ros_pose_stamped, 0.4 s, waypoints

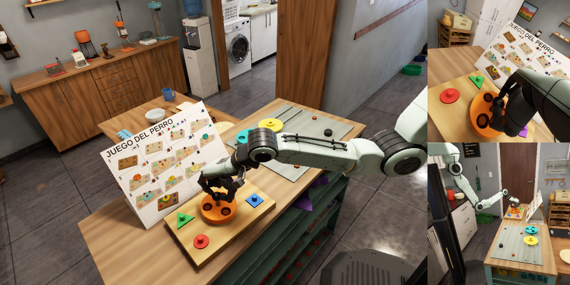R 667 240 999, 7 11 -99, 99 -13 6, 13, tips 23 34 129, 23 78 131, 8 55 76, -14 51 68. Base. Camera 388 665 1590, 42 -69 -59, -89 -43 -13
pose: {position: {x: 0.6671, y: 0.2403, z: 0.9995}, orientation: {x: -0.750, y: -0.658, z: -0.065, w: 0.019}}
gripper: {position: 0.0130}
thumb: {thumb_x: 0.0227, thumb_y: 0.0340, thumb_z: 0.1286}
index: {index_x: 0.0234, index_y: 0.0777, index_z: 0.1307}
middle: {middle_x: 0.0082, middle_y: 0.0545, middle_z: 0.0757}
ring: {ring_x: -0.0137, ring_y: 0.0514, ring_z: 0.0675}
base: {forward: 0.0000, left: 0.0000, turn_left: 0.000}

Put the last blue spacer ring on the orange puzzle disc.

pose: {position: {x: 0.6672, y: 0.2403, z: 0.9959}, orientation: {x: -0.750, y: -0.658, z: -0.065, w: 0.019}}
gripper: {position: 0.0000}
thumb: {thumb_x: 0.0225, thumb_y: 0.0378, thumb_z: 0.1267}
index: {index_x: 0.0244, index_y: 0.0715, index_z: 0.1279}
middle: {middle_x: 0.0083, middle_y: 0.0545, middle_z: 0.0756}
ring: {ring_x: -0.0136, ring_y: 0.0516, ring_z: 0.0681}
base: {forward: 0.0000, left: 0.0001, turn_left: 0.000}
